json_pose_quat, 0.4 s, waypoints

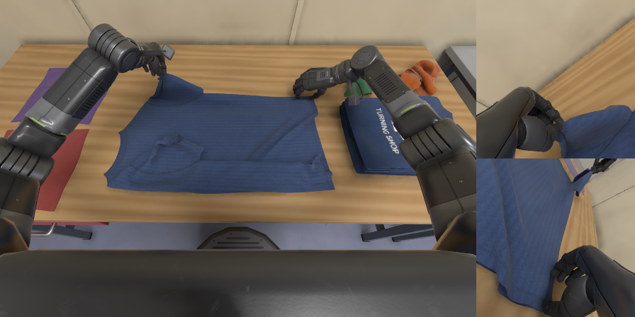R 628 -249 817, 31 2 -95, 13 99 6, 34, tips 15 22 124, 21 71 125, 4 71 126, -12 72 122, -27 74 110. L 612 243 932, 18 0 -98, -98 0 -18, 0, tips 16 -50 120, 21 -57 126, 4 -49 123, -12 -48 122, -28 -51 109. Base. Head 0 60. Camera 75 0 1374, 47 0 -89, 0 -100 0
{"right": {"position": [0.628, -0.249, 0.817], "rotation": [0.156, 0.067, 0.985, 0.020], "gripper": 0.034, "thumb": [0.015, 0.022, 0.124], "index": [0.021, 0.071, 0.125], "middle": [0.004, 0.071, 0.126], "ring": [-0.012, 0.072, 0.122], "little": [-0.027, 0.074, 0.110]}, "left": {"position": [0.612, 0.243, 0.932], "rotation": [0.062, -0.704, 0.705, -0.064], "gripper": 0.000, "thumb": [0.016, -0.050, 0.120], "index": [0.021, -0.057, 0.126], "middle": [0.004, -0.049, 0.123], "ring": [-0.012, -0.048, 0.122], "little": [-0.028, -0.051, 0.109]}, "base": [0.000, 0.000, 0.000], "head": [0.001, 1.051]}

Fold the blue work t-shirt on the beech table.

{"right": {"position": [0.629, -0.249, 0.814], "middle": [0.004, 0.072, 0.126], "little": [-0.027, 0.074, 0.109]}, "left": {"position": [0.612, 0.243, 0.931], "thumb": [0.020, -0.078, 0.102], "index": [0.020, -0.032, 0.114], "middle": [0.005, -0.044, 0.120]}}
